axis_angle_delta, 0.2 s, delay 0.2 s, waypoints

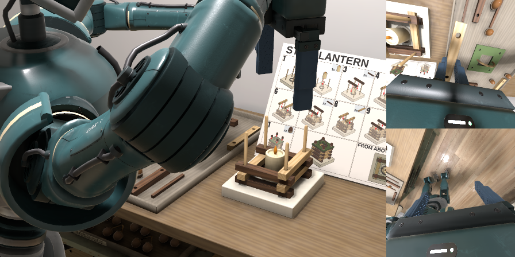R 312 -279 507, 0 0 -100, 0 -100 0, 110. L 437 396 174, -1 1 -100, -59 81 1, 19. Base. Camera 17 -953 799, 23 87 -44, 96 -26 -1

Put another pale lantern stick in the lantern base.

right position: 0.0 0.0 0.0
left position: 4.5 -6.4 2.0; rotation: 0.01 -0.01 1.00 3.0; gripper: 0.0
base: 0.0 0.0 0.0
